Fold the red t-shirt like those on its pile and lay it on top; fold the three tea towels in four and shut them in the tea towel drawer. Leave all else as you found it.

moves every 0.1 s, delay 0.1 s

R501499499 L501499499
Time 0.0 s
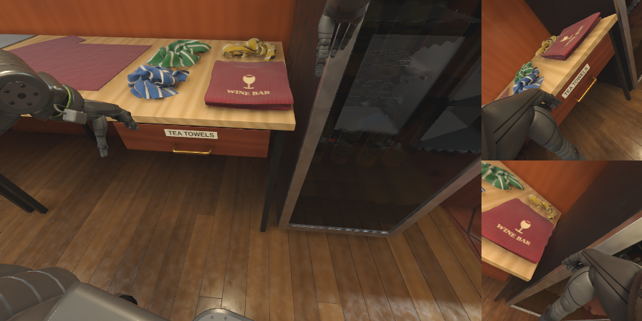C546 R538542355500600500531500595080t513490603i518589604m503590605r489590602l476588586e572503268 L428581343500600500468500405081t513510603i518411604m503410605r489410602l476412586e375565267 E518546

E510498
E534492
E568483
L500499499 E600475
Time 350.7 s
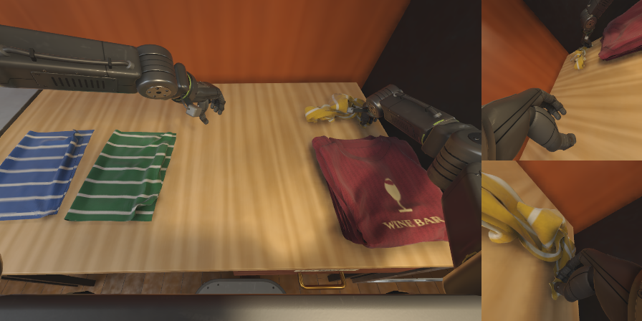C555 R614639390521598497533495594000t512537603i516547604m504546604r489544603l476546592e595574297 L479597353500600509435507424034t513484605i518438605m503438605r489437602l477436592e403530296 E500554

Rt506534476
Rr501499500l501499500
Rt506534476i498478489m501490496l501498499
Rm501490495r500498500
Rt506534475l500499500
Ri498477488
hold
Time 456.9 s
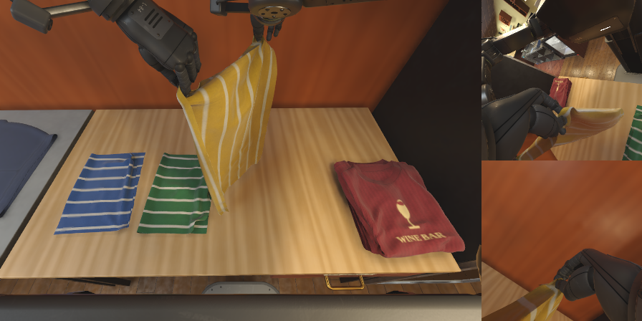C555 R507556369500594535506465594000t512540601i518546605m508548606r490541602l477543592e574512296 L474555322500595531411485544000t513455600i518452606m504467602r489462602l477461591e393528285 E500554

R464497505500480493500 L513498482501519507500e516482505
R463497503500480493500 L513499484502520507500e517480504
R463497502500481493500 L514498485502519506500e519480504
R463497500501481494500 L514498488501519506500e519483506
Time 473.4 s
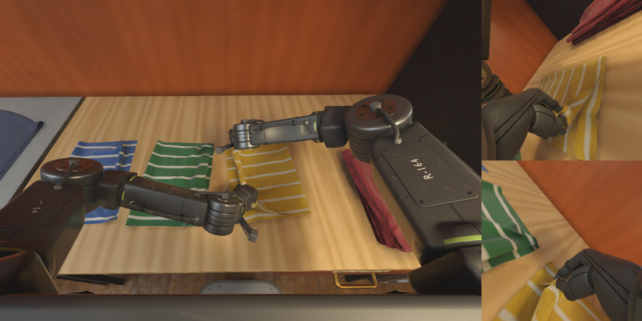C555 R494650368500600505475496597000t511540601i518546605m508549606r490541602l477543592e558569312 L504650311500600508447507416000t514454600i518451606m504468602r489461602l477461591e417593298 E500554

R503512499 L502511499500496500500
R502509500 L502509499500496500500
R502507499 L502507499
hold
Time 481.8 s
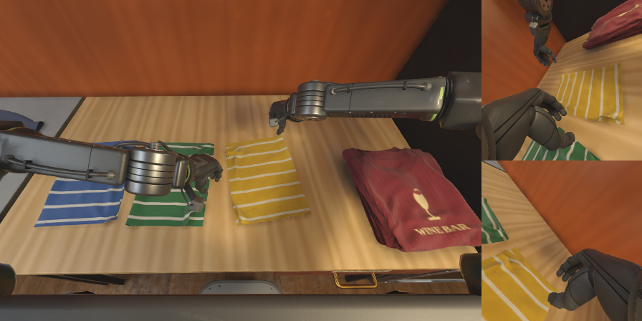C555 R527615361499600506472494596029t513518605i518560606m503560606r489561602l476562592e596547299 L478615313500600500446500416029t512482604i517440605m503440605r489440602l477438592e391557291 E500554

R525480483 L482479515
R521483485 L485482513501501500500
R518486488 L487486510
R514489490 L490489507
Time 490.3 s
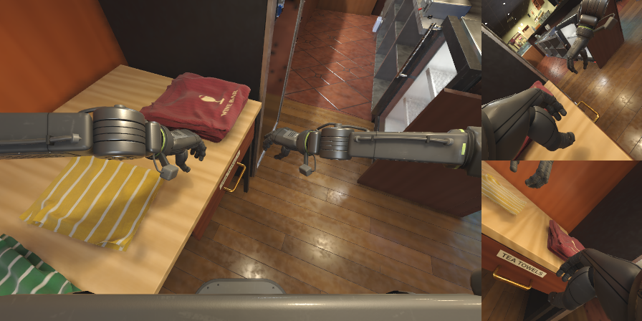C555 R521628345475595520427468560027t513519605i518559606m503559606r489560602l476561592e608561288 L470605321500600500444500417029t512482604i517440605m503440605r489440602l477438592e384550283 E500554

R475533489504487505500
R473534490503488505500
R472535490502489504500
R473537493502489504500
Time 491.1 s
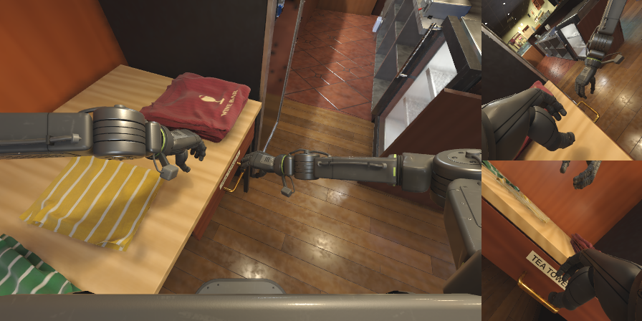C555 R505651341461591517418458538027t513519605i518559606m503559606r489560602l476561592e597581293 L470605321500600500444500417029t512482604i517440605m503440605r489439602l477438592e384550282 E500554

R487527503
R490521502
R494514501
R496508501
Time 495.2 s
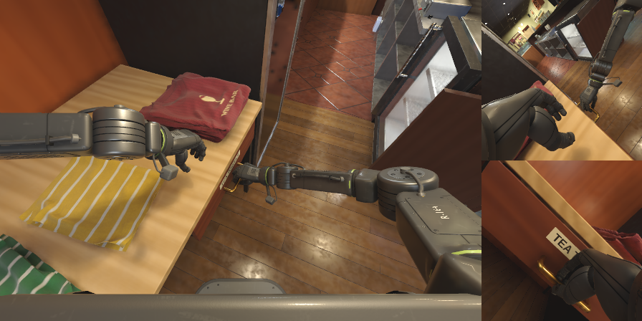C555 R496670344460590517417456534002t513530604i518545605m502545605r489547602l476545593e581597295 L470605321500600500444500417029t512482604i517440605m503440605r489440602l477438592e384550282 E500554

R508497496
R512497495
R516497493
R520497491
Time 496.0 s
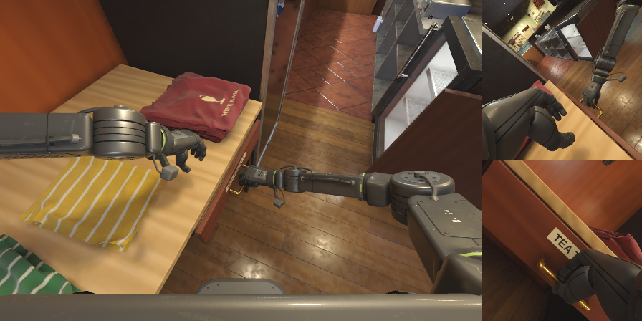C555 R503670341460590517417456534002t512532604i518546605m501547606r488548603l475546593e587596292 L470605320500600500444500417029t512482604i517440605m503440605r489439602l477438592e385550282 E500554

R534497485
R537497484
R539497483499501500500
R541497483
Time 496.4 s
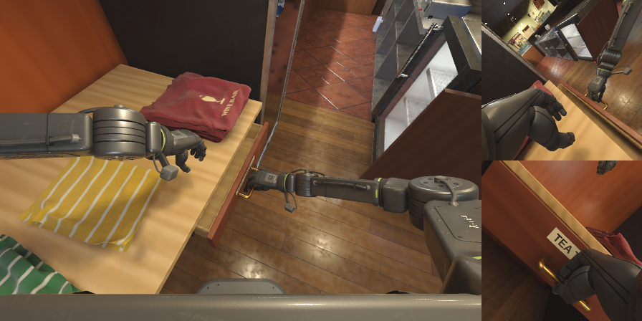C555 R511670337460590517417456534002t512532604i518546606m501547606r488549603l475546593e594595288 L470605320500600500444500417029t512482604i517440605m503440605r489439602l477438592e385550282 E500554

R541497483
R541497483
R541497483
R541497483
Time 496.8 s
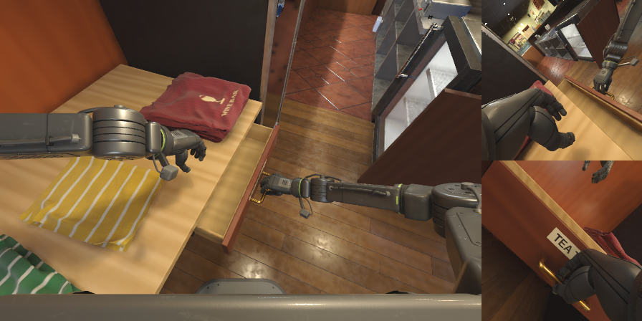C555 R522670333460590517416456533002t512532604i518547606m500547606r488549603l476546593e601592283 L470605320500600500444500417029t512482604i517440605m503440605r489439602l477438592e385550282 E500554

R540497483
R539497484500501500500
R536497485
R533497486
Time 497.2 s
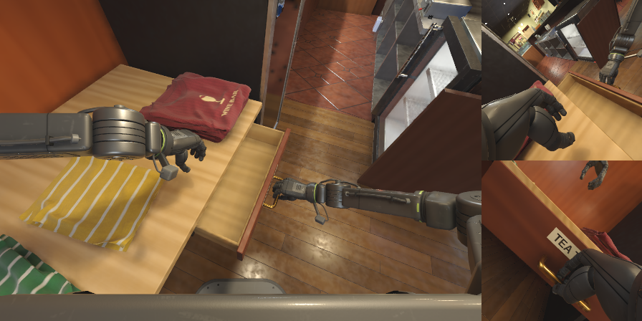C555 R533670328460590518416456533002t513532604i518547606m500547606r488549603l476546593e607590278 L470605320500600500444500417029t512482604i517440605m503440605r489440602l477438592e384550282 E500554

R529497488
R525497489
R521497491
R517497493
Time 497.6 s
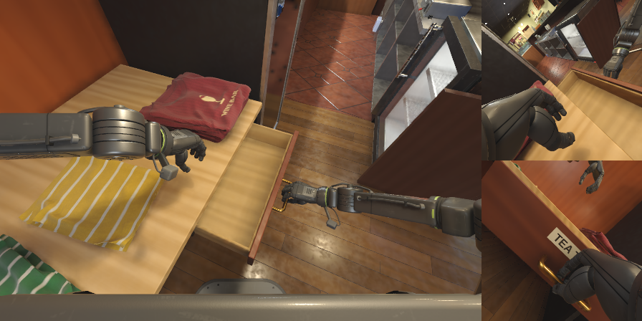C555 R540670325460590518416456533002t513532604i518547606m500547606r488549603l475546593e611588274 L470605320500600500444500417029t512482604i517440605m503440605r489440602l477438592e384550282 E500554

hold
hold
hold
hold
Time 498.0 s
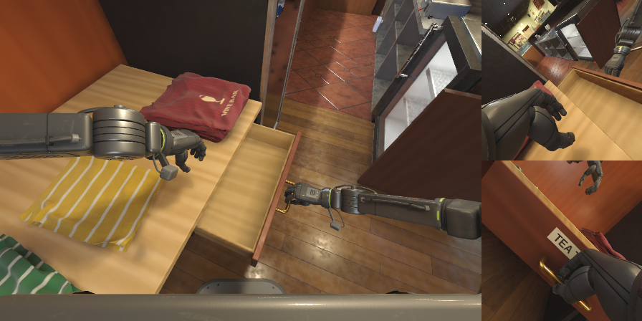C555 R542670324460590518416456533002t513532604i518547606m500547606r488549603l475546593e612587273 L470605321500600500444500417029t512482604i517440605m503440605r489440602l477438592e384550282 E500554

hold
R508497497
R511497496
R513497495
R514497494
R513497494
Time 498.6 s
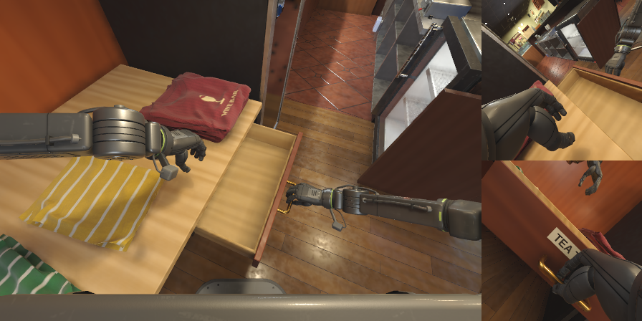C555 R543670324460590518416456533002t513532604i518547606m500547606r488549603l476546593e612587272 L470605321500600500444500417029t512482604i517440605m503440605r489440602l477438592e384550282 E500554

R513497494
R513497494
R514497494
R514497494
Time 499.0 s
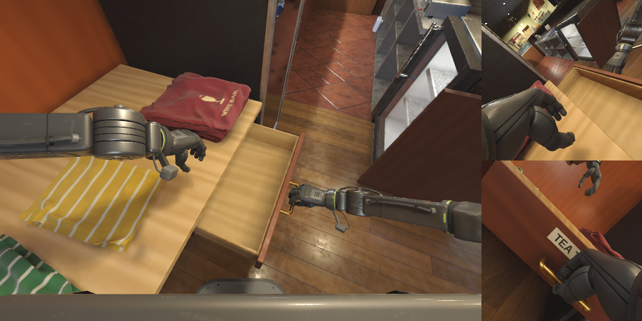C555 R545670323460590518416456533002t513532604i518547606m500547606r488549603l475546593e613586271 L470605320500600500444500417029t512482604i517440605m503440605r489440602l477438592e384550282 E500554

R514497494
R514497494
R514497494
R514497494
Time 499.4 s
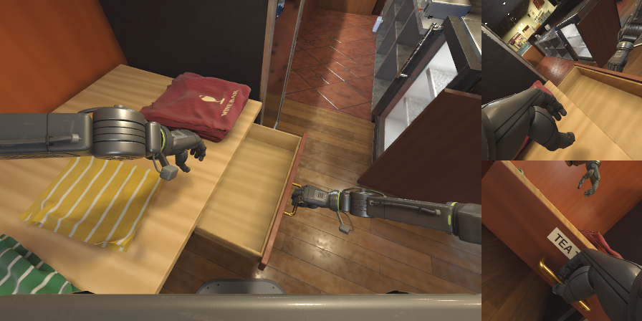C555 R547670322460590518416456533002t513532604i518547606m500547606r488549603l475546593e614585270 L470605320500600500444500417029t512482604i517440605m503440605r489439602l477438592e384550282 E500554

R513497494
R513497494
R513497494
R514497494
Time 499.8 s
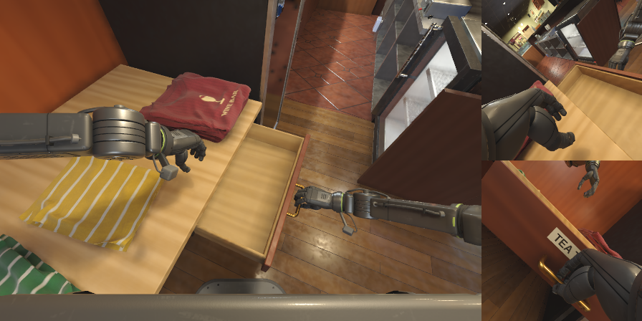C555 R550670321460590518416456533002t513532604i518547606m500547606r488549603l475546593e615585269 L470605321500600500444500417029t512482604i517440605m503440605r489439602l477438592e384550282 E500554

R514497494
R514497494
R513497494
R513497494
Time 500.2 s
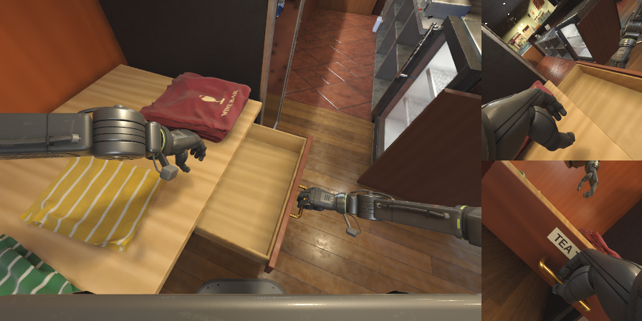C555 R552670320460590518416456533002t513532604i518547606m500547606r488549603l475546593e616584268 L470605321500600500444500417029t512482604i517440605m503440605r489439602l477438592e384550282 E500554

R514497494
R514497494
R514497494
R513496494
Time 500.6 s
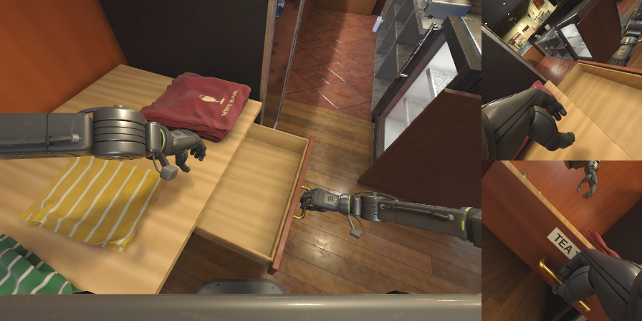C555 R554670319460590518416456533002t513532604i518547606m500547606r488549603l475546593e617584267 L470605321500600500444500417029t512482604i517440605m503440605r489439602l477438592e384550282 E500554

R513496494
R513496494
R514497494
R514497494
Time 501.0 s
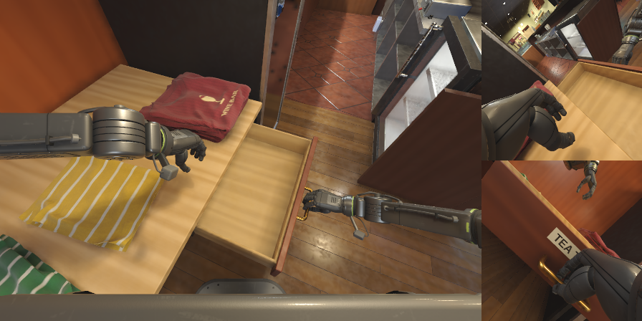C555 R556670318460590518416456533002t513532604i518547606m500547606r488549603l475546593e617583265 L470605320500600500444500417029t512482604i517440605m503440605r489439602l477438592e384550282 E500554

R514496494
R513496494
R513496494
R513496494
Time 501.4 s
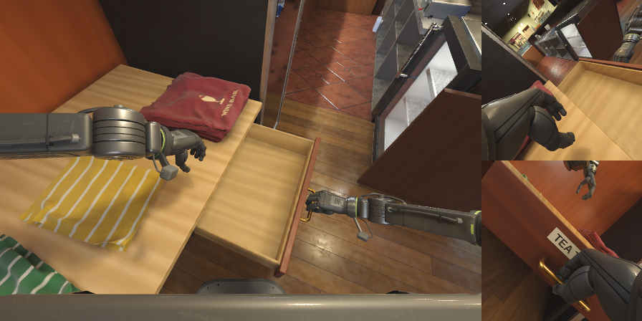C555 R559670317460590518416456533002t513532604i518547606m500547606r488549603l475546593e618582265 L470605321500600500444500417029t512482604i517440605m503440605r489439602l477438592e384550282 E500554

R514496494
R514496494
R514496494
R513496494
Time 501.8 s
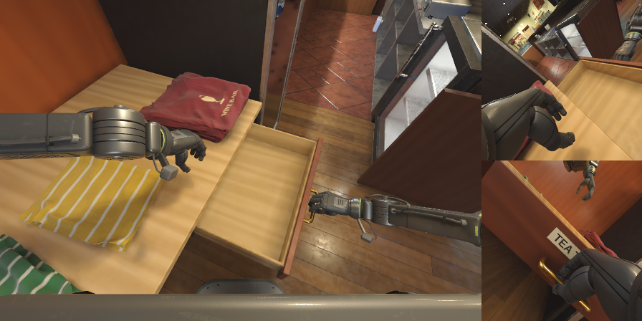C555 R561670316460590518416456533002t513532604i518547606m500547606r488549603l475546593e619582264 L470605320500600500444500417029t512482604i517440605m503440605r489439602l477438592e384550282 E500554

R513496494
R513496494
R513496494
R513496494
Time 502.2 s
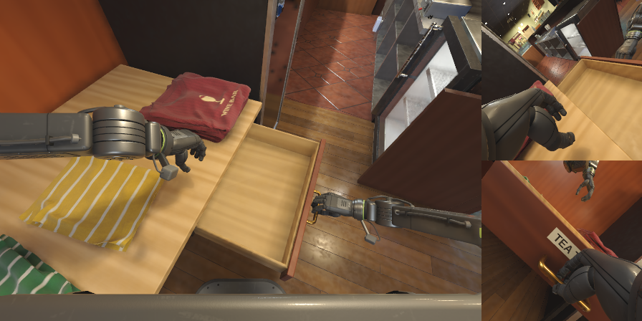C555 R563670315460590518416456533002t513532604i518547606m500547606r488549603l475546593e619581263 L470605321500600500444500417029t512482604i517440605m503440605r489439602l477438592e384550282 E500554

R514496493
R514496493
R514496493
R513496494
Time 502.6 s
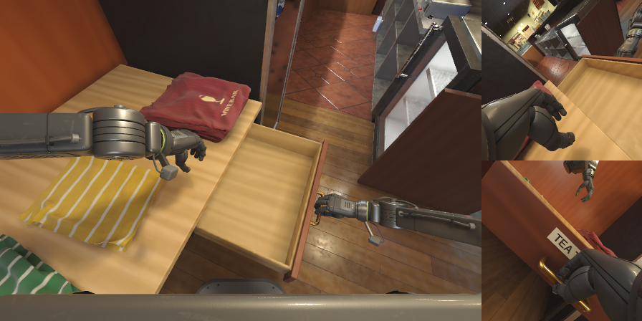C555 R566670314460590518416456533002t512532604i518547606m500547606r488549603l475546593e620581262 L470605320500600500444500417029t512482604i517440605m503440605r489439602l477438592e384550282 E500554

R513496494
R513496494
R513496494
R513496494
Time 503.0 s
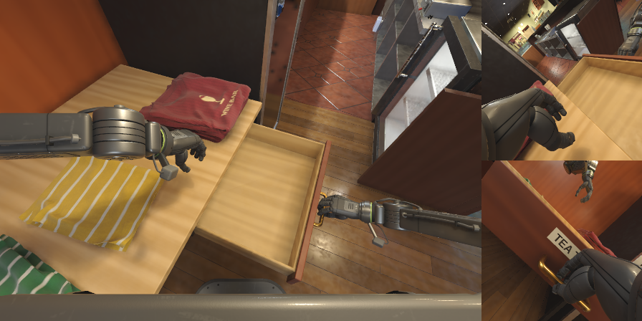C555 R568670313460590518416456533002t513532604i518547606m500547606r488549603l475546593e620580261 L470605320500600500444500417029t512482604i517440605m503440605r489439602l477438592e384550282 E500554

R513496494
R513496493
R514496493
R514496493
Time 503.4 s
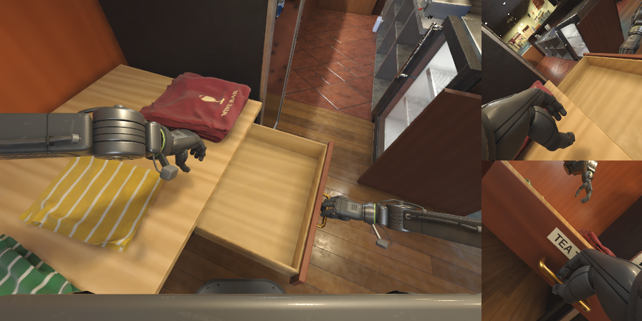C555 R570670312460590518416456533002t512532604i518547606m500547606r488549603l475546593e621580260 L470605321500600500444500417029t512482604i517440605m503440605r489440602l477438592e384550282 E500554

R513496493
R513496493
R513496494
R513496493
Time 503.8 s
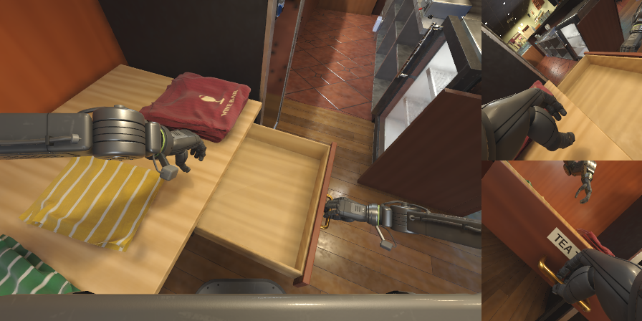C555 R573670311460590518416456533002t512532604i518547606m500547606r488549603l475546593e621579259 L470605320500600500444500417029t512482604i517440605m503440605r489440602l477438592e384550282 E500554

R513496493
R513496493
R513496493
R513496493
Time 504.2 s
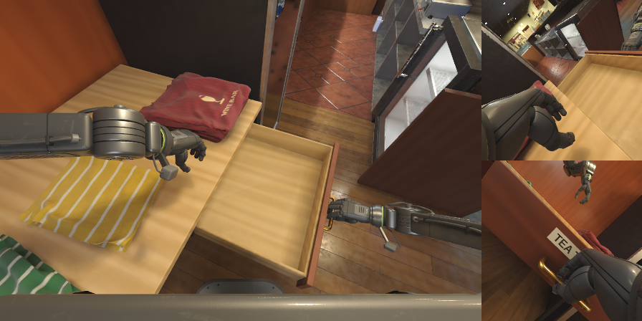C555 R575670310460590518416456533002t512532604i518547606m500547606r488549603l475546593e621579258 L470605320500600500444500417029t512482604i517440605m503440605r489439602l477438592e384550282 E500554

R513496493
R513496493
R513496493
R514496493
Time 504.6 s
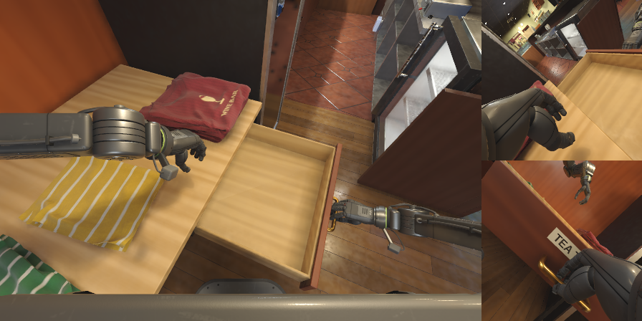C555 R577670309460590518416456533002t512532604i518547606m500547606r488549603l475546593e622579258 L470605320500600500444500417029t512482604i517440605m503440605r489440602l477438592e384550282 E500554

R514496493
R513496493
R513496493
R513496493
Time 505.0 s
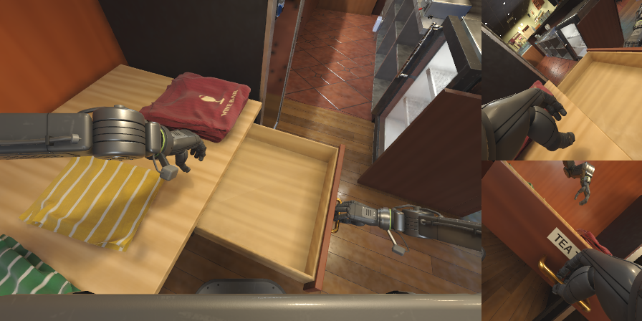C555 R579670308460590518416456533002t512532604i518547606m500547606r488549603l475546593e622578257 L470605320500600500444500417029t512482604i517440605m503440605r489440602l477438592e384550282 E500554

R513496493
R513496493
R513496493
R513496493
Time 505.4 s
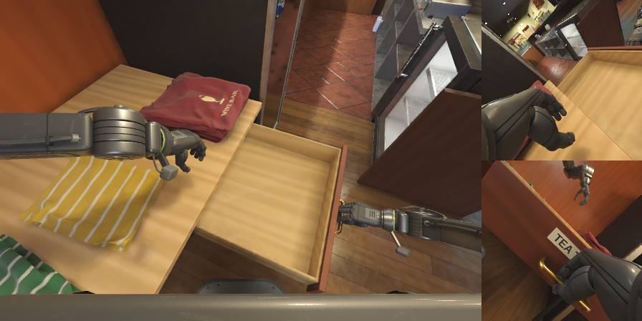C555 R582670307460590518416456533002t512532604i518547606m500547606r488549603l475546593e622578256 L470605320500600500444500417029t512482604i517440605m503440605r489439602l477438592e384550282 E500554

R513496493
R513496493
R513496493
hold
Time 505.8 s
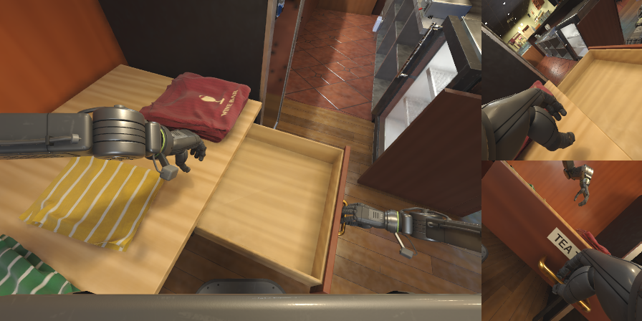C555 R584670306460590518416456533002t512532604i518547606m500547606r488549603l475546593e622578256 L470605321500600500444500417029t512482604i517440605m503440605r489439602l477438592e384550282 E500554

hold
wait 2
Rt504530483i499481491m503490494r501494498l502496499
R505496497t501511496i499493498m501497499r501498499l501499500
R504496497t500499500i501500500m500501500r500501500l500501500
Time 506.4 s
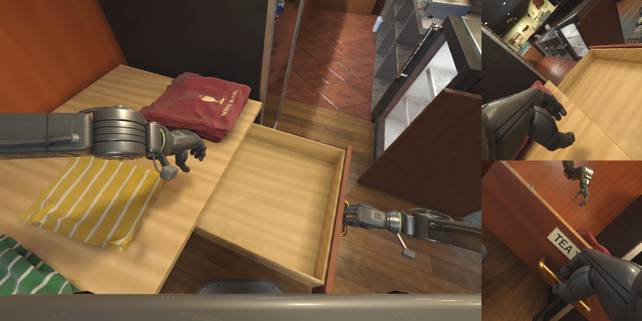C555 R585670306460590518416456533003t512532604i517547606m501547606r488549603l475546593e623578255 L470605321500600500444500417029t512482604i517440605m503440605r489440602l477438592e384550282 E500554

Rt500499500i501500500l500502500
Rt500498500i501500499m500500499r500501499l500502500
Rt500498500i500500499m500500499r500501499l500503500
Rt500495500i500502499m500503498r501503499l502503499
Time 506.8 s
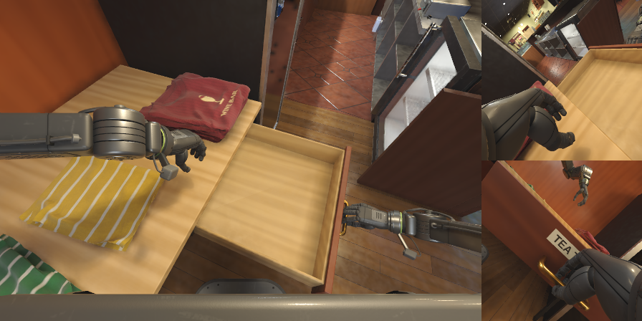C555 R585670306460590518417456534010t512530604i518552607m500552607r488553604l475548593e622577256 L470605321500600500444500417029t512482604i517440605m503440605r489439602l477438592e384550283 E500554

Rt500496500i499501498m501502497r501502499l501507499
Rm503501497r501500499
Rt501497500i500501498m503501498r501501499l500505499
Rt501497500i500502499m503502499r501502500l500504499
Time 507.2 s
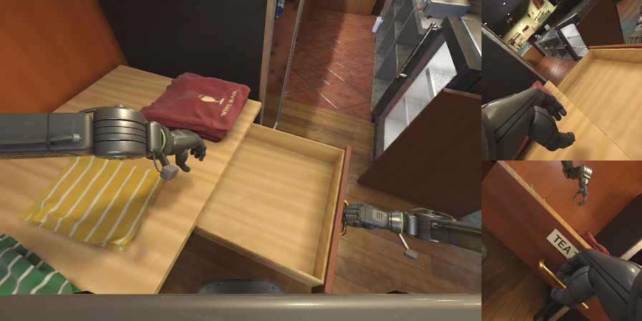C555 R586670306460590518417456534016t512526604i517555605m502555604r489555602l477555592e622577256 L470605321500600500444500417029t512482604i517440605m503440605r489440602l477438592e384550283 E500554

Rt500495500i500504499m503504500r500504500l500505500
Rt500495500i500504500m501504501r500504500l500505500
Ri500503501 Lr500499500
R500497499m499501501
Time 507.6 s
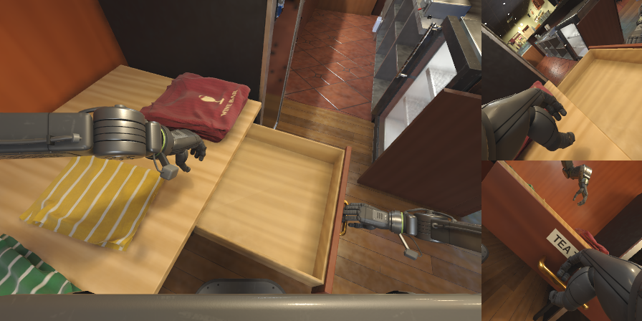C555 R586670306460590518417456534026t512520604i517559604m504559604r489559602l477560592e622577256 L470605321500600500444500417029t512482604i517440605m503440605r489439602l477438592e384550283 E500554

R502495498i500500501
R504491497 L499500500500499500500
R506487496 L499500501t501501500i500499500m500499500l500499500
R509482495 L500500502500498500500
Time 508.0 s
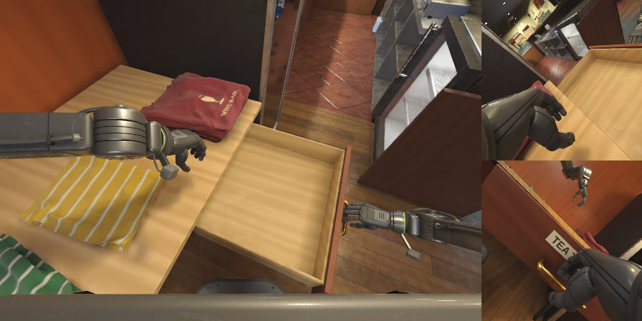C555 R587668305460590518417456534027t513519604i517559605m504559605r489560602l477561592e623576255 L470605321500600500444500417029t512482604i517440605m503440605r489439602l477438592e384550283 E500554

R511478495 L500500503i500499500m500499500r500499500l500498500
R511474495 L500500503500498500500t500501500i500499500
R509470495500500500500t500499500i500501500m500501500r500502500l500502500 L500500504500497500500t500501500i500499500m500499500
R505467496498504499500 L499500505500496500500
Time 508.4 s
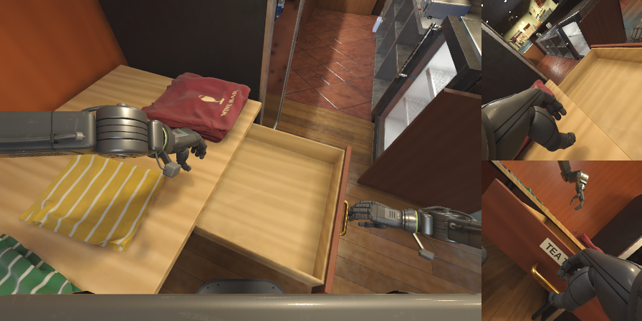C555 R590661304460590518417457534027t513519604i517559605m504559605r489560602l477561592e625571251 L470606322500600500446500416031t513483604i518439605m503439605r489438602l477436592e384550284 E500554

R501464498497508497500t500498500i500502500m500502500r500502500l500502500 L499501506500496500500t500502500i500499500m500498500r500499500l500499500
R496462499496511496500i500502500 L499501507500496500500i500499500
R493459500496513495500t500497501i500503500m500503500r500502500l500502500 L500501507501495500500i500498500r500498500l500498500
R490458501496514494500m500502500 L500501507501495500500
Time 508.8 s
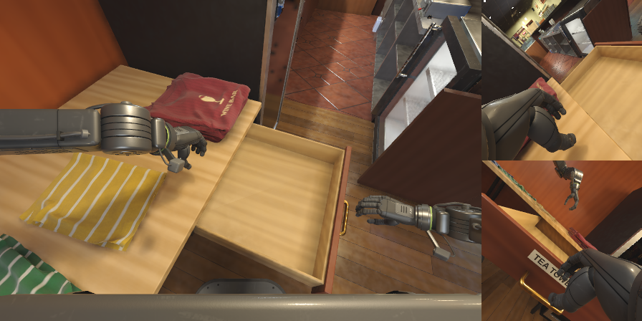C555 R590650303465592518418461542031t512518604i517561605m504561605r489562602l477564592e627563243 L470606325500600500450500414034t513484604i518437605m503437605r489437602l477435592e385551285 E500554

R488459501496515494500t500497500i500502500m500503500r500503500l500503500 L500501508501495500500t500501500m500499500
R486461502496515494500r500502500 L500501508500495500500i500499500
R485464502496515494500t500498500i500502500m500502500r500502500l500502500 L500501508500495500500t500502500i500499500m500498500r500499500l500499500
R485468503496515494500i500502500 L500501508500495500500
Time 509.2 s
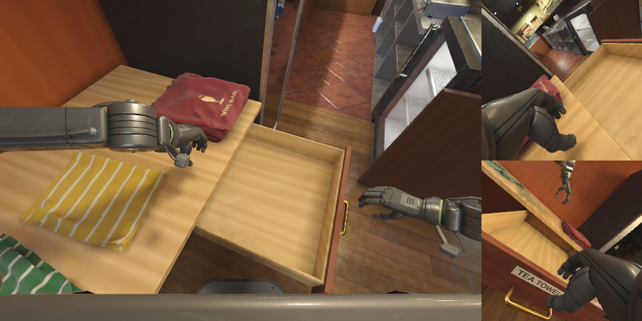C555 R587638304475595518424469557037t512514604i518564605m503565605r489565602l477567592e628554233 L470606327500600500455500411037t513485604i518436605m503436605r489436602l477434592e387551287 E500554

R485471505496515495500t500498500i500502500m500502500r500502500l500502500 L499501508500495500500t500502500i500498500r500498500l500498500
R484474506496514496500m500501500 L499501508500494500500i500499500
R483477508496513497500i500502500m500501500r500502500 L500501508500494500500t500502500i500498500m501499500
R481478509496512498500m500501500 L500501508500495500500t500501500i500499500
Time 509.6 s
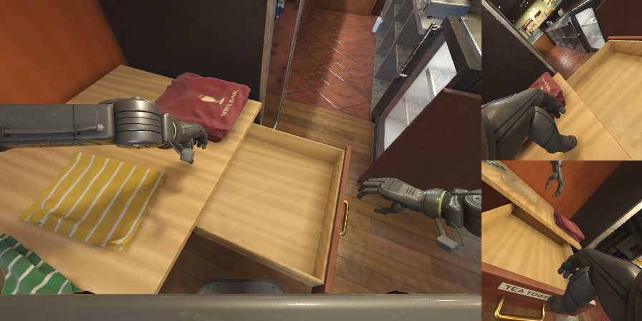C555 R583629306483597516433477570041t512513604i518566605m503566605r489566602l477568592e627546230 L470607330500600500460500408040t512487604i518434605m503435605r489434602l477432592e388551288 E500554

R480479511496512498500t501499500l500501500 L500501508501495500500t500502500i500498500m500498500r501498500l500499499
R477480513497512498500i500501500m500501500r500501500 L500501508501495499500t500501500i500499500
R473481515497511499500t500498500i500501500m500501500r500501500l500502500 L500501508500495499500t500502500i500499500m500498500r500498500l500498500
R470482517497511499500m500501500r500501500e479457554 L500502508500495500500i500499500m500499500
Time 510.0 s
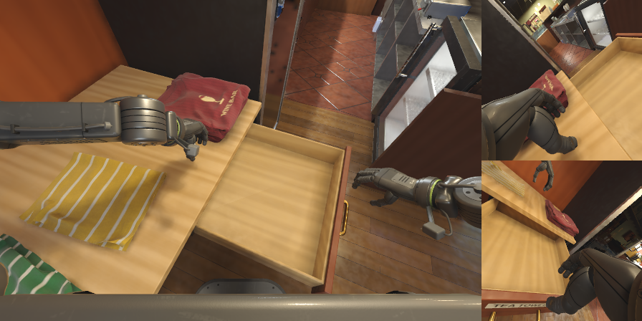C555 R577622309489598514443482580043t513512604i518567605m503567605r489568602l477569592e625535237 L470607333500600500465500406043t512489604i518433605m503433605r490432602l477431591e390552290 E500554

R468484518496511499500t500498500i500501500m500502500r500502500 L499502508500495500500m500499500r500499500l500498500
R466485520496510499500i500501500 L500501508500495500500i500499500
R464486521497510499500i500502500l500501500 L500501508500495500500t500501500i500498500m500499500r500499500
R462486522497511499500t500499500m500501500 L500501508500494500500m500499500r500499500
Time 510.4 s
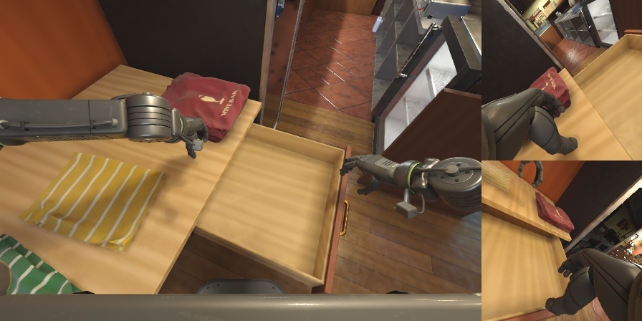C555 R568617315492599511453487587046t513510604i518568605m503569605r489570602l477571592e617521254 L470608336500600500471500404045t512490604i518432605m503432605r490431602l477429592e391552292 E500554

R462487524497511498500t500498500m500501500r500501500l500501500 L500501508500494500500t500502500m500498500r500498500l500499500
R460488525496511498500i500501500m500501500e454477549 L500501508501495500500i500499500e506498505
R459489527496511498500i500501500m500502500r500502500l500501500e455483544 L500501508501495500500i500499500m500498500r500498500l500498500
R458490528496511499500i500501500m500501500e458490539 L500501507501495500500i500499500
